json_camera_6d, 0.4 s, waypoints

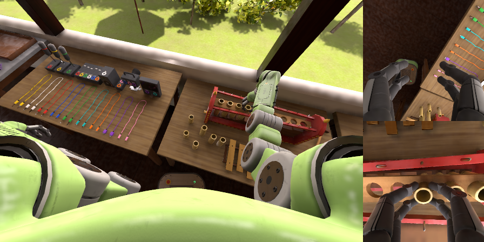R 446 -88 876, 2 49 87, -95 -27 17, 19, tips 20 -17 146, 18 18 146, -18 17 146, -18 -17 146. L -599 98 553, 0 45 89, -15 -88 45, 64, tips 18 40 147, 18 -39 146, -18 -39 146, -18 40 146. Base. Head 0 63. Camera 925, 0 -45 -89
{"right": {"position": [0.446, -0.088, 0.876], "rotation": [-0.313, 0.832, -0.458, -0.950, -0.266, 0.165], "gripper": 0.019, "thumb": [0.020, -0.017, 0.146], "index": [0.018, 0.018, 0.146], "middle": [-0.018, 0.017, 0.146], "ring": [-0.018, -0.017, 0.146]}, "left": {"position": [-0.599, 0.098, 0.553], "rotation": [-0.989, 0.129, -0.070, -0.146, -0.882, 0.448], "gripper": 0.064, "thumb": [0.018, 0.040, 0.147], "index": [0.018, -0.039, 0.146], "middle": [-0.018, -0.039, 0.146], "ring": [-0.018, 0.040, 0.146]}, "base": [0.000, 0.000, 0.000], "head": [0.000, 1.099]}

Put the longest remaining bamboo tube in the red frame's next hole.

{"right": {"position": [0.446, -0.087, 0.875], "rotation": [-0.313, 0.832, -0.458, -0.950, -0.266, 0.165], "gripper": 0.046, "thumb": [0.019, -0.031, 0.146], "index": [0.018, 0.032, 0.146], "middle": [-0.018, 0.031, 0.146], "ring": [-0.018, -0.030, 0.146]}, "left": {"position": [-0.599, 0.098, 0.553], "rotation": [-0.989, 0.129, -0.070, -0.146, -0.882, 0.447], "gripper": 0.064, "thumb": [0.018, 0.041, 0.147], "index": [0.018, -0.040, 0.147], "middle": [-0.018, -0.040, 0.147], "ring": [-0.018, 0.040, 0.147]}, "base": [-0.001, 0.000, 0.000], "head": [0.000, 1.098]}
